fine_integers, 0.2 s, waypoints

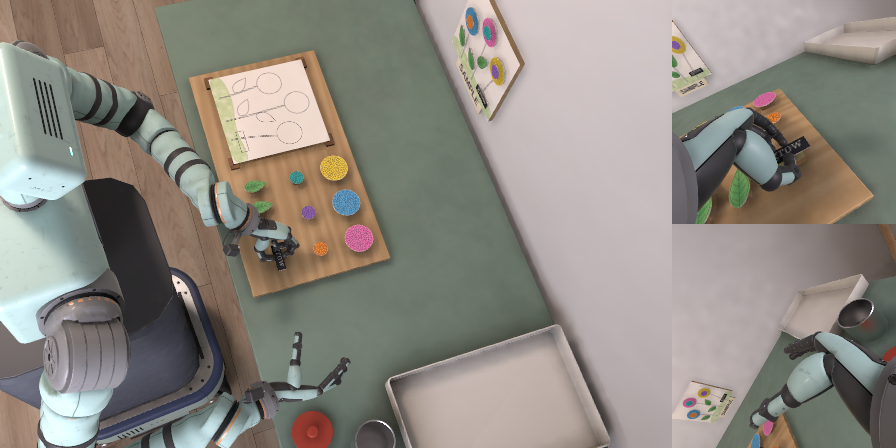R 370 -329 201, 73 68 5, 64 -67 -38, 81, tips 13 -10 103, 18 89 104, 3 90 105. L 387 -94 42, -3 -42 -91, -100 8 0, 6, tips 14 -25 90, 15 -51 92, 5 -36 58. Base. Camera 181 -541 1465, 22 31 -92, 92 -39 9
37040,-32875,20095,-17240,-3052,-15508,8060,1260,-1035,10330,1784,8899,10428,338,8963,10528,38714,-9402,4166,18948,-20515,4256,625,1442,-2501,9032,1489,-5122,9183,520,-3649,5756,0,0,0

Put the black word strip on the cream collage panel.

37034,-32874,20107,-17236,-3067,-15528,8060,1258,-1031,10331,1785,8896,10429,337,8961,10529,38734,-9320,4367,18952,-20514,4237,323,1447,-2643,8981,1483,-4876,9080,515,-3650,5746,-7,4,0
